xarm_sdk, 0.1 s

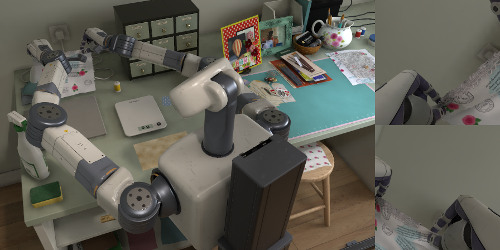R 850 3 568, 60 37 -71, 77 0 64, 0, tips 16 35 125, 17 49 125, 6 45 63, -10 43 56, -22 42 51. L 883 166 568, 66 19 -73, -75 14 -64, 0, tips 15 -40 124, 17 -56 125, 6 -45 63, -10 -43 56, -22 -41 51. Base. Camera -441 451 1344, 60 -44 -67, -60 -80 -1
right.set_servo_cartesian([849.6, 2.9, 567.8, 138.0, -16.7, 104.5])
right.set_gripper_position(0)
right.move_thumb(16.3, 35.1, 124.7)
right.move_index(16.9, 49.2, 124.9)
right.move_middle(6.4, 45.2, 62.7)
right.move_ring(-10.1, 42.6, 56.0)
right.move_little(-21.8, 41.8, 51.2)
left.set_servo_cartesian([882.6, 165.6, 567.7, -138.8, 13.6, -89.2])
left.set_gripper_position(0)
left.move_thumb(15.2, -40.0, 123.6)
left.move_index(17.2, -56.2, 125.2)
left.move_middle(6.5, -44.8, 63.0)
left.move_ring(-9.7, -42.5, 56.2)
left.move_little(-22.2, -41.5, 51.2)
base.move(0.0, 0.0, 0.0)

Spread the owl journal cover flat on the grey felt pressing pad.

right.set_servo_cartesian([881.8, 28.7, 553.9, 137.6, -17.0, 102.1])
right.move_thumb(16.5, 52.1, 118.9)
right.move_index(20.1, 33.1, 117.6)
right.move_middle(6.4, 45.3, 62.7)
right.move_ring(-10.3, 42.9, 56.5)
right.move_little(-21.4, 41.8, 51.2)
left.set_servo_cartesian([920.8, 189.3, 553.8, -138.1, 13.7, -91.5])
left.move_thumb(16.8, -51.6, 119.5)
left.move_index(18.7, -43.2, 120.0)
left.move_middle(6.4, -44.8, 62.9)
left.move_ring(-10.0, -42.2, 56.8)
left.move_little(-21.7, -41.5, 51.8)
base.move(0.0, -0.1, 0.0)
